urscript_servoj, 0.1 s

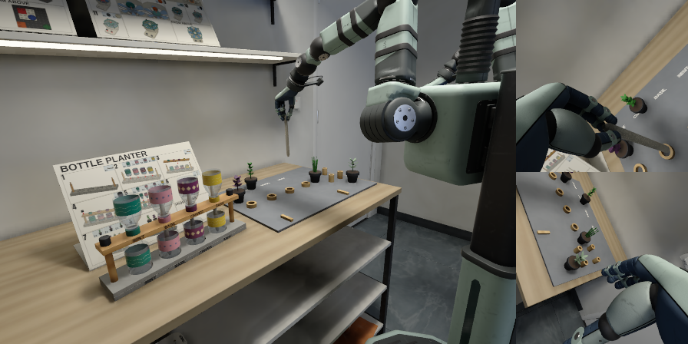R joints 170 -9 -46 121 -69 -34 -42, 389 -237 1132, 1 0 -100, 64 76 1, 81, tips 13 -10 103, 18 89 104, 3 90 105, -11 90 102. L joints 170 -15 -25 117 -11 -21 19, 483 312 1132, 3 2 -100, -88 -47 -3, 4, tips 12 -30 104, 19 -48 106, 5 -46 106, -9 -34 56. Torso joints 711. Base. Camera -463 679 1218, 93 -24 -28, -27 -96 -5
servoj([2.9596, -0.1504, -0.7961, 2.1144, -1.1987, -0.5902, -0.7305]) # right
rq_move(0) # right
set_thumb([0.013, -0.010, 0.103]) # right
set_index([0.018, 0.089, 0.104]) # right
set_middle([0.003, 0.090, 0.105]) # right
set_ring([-0.011, 0.090, 0.102]) # right
servoj([2.9690, -0.2607, -0.4392, 2.0342, -0.1988, -0.3592, 0.3236]) # left
rq_move(241) # left
set_thumb([0.012, -0.030, 0.104]) # left
set_index([0.019, -0.048, 0.106]) # left
set_middle([0.005, -0.046, 0.106]) # left
set_ring([-0.009, -0.034, 0.056]) # left
set_torso([0.711])
set_base([0.000, 0.000, 0.0000])

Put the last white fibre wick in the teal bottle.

servoj([2.9607, -0.1500, -0.7962, 2.1133, -1.1993, -0.5914, -0.7292]) # right
servoj([2.9679, -0.2613, -0.5952, 2.0478, -0.2469, -0.3774, 0.2983]) # left
rq_move(255) # left
set_thumb([0.013, -0.039, 0.101]) # left
set_index([0.018, -0.042, 0.104]) # left
set_middle([0.005, -0.042, 0.104]) # left
set_ring([-0.009, -0.034, 0.055]) # left
set_base([0.000, 0.000, 0.0001])
